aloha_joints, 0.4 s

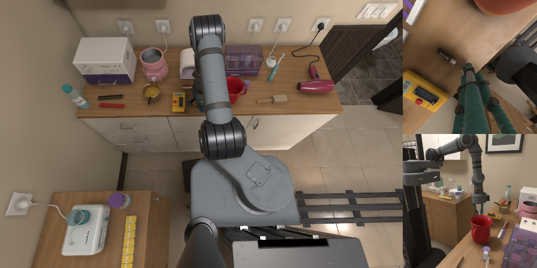R joints -45 39 65 108 -38 1 50, 535 151 38, 10 0 -99, -10 -99 -1, 22. Torso joints 913. Base. Camera -1 168 903, 40 -1 -92, -2 -100 0
[-0.791, 0.674, 1.136, 1.891, -0.668, 0.020, 0.877, 0.17, 0.913, 0.000, 0.000, 0.000]

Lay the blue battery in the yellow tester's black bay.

[-0.330, -0.042, 1.012, 1.928, -0.186, 0.184, 0.549, 0.12, 0.913, 0.000, 0.000, 0.000]
